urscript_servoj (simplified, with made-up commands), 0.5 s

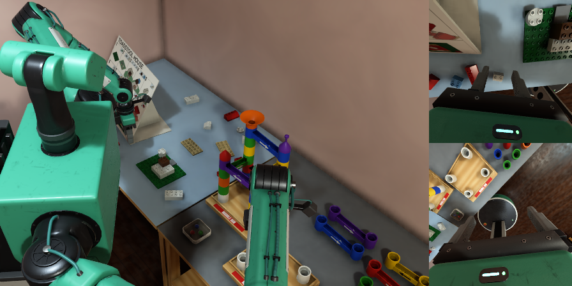R joints 96 39 -83 117 99 -98 79, 484 -129 368, 0 0 -100, 0 -100 0, 110. L joints 62 126 -115 121 79 -41 13, 110 617 95, 0 -1 -100, 30 -95 1, 48. Torso joints 668. Base. Camera 308 -762 1234, 7 75 -65, 100 -8 2
right: servoj([1.6757, 0.6796, -1.4439, 2.0380, 1.7325, -1.7059, 1.3755])
right: rq_move(0)
left: servoj([1.0758, 2.2057, -2.0004, 2.1199, 1.3762, -0.7110, 0.2351])
left: rq_move(143)
set_torso([0.668])
set_base([0.000, 0.000, 0.0000])

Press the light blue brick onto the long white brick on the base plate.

left: servoj([1.1165, 2.3109, -2.1426, 1.9070, 1.6290, -0.6168, -0.4053])
set_base([0.000, 0.000, -0.0002])
